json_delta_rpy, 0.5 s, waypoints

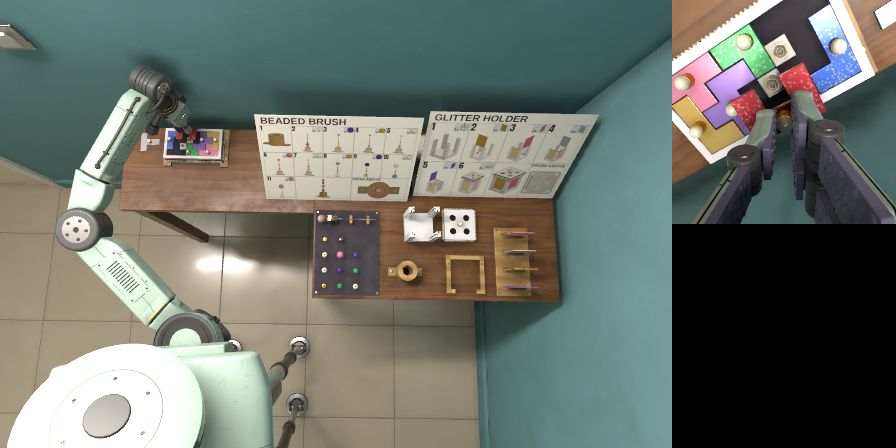R 811 71 101, -1 0 -100, 59 81 0, 9. Base. Camera 291 -311 1296, 18 -2 -98, -7 -100 1

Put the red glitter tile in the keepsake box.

{"arm": {"position": {"x": 0.2, "y": -0.1, "z": -24.9}, "rotation": {"roll": 0.1, "pitch": -0.1, "yaw": 0.1}, "grip": 0.00}, "base": {"forward": -0.1, "left": -0.1, "turn_left": 0.0}}
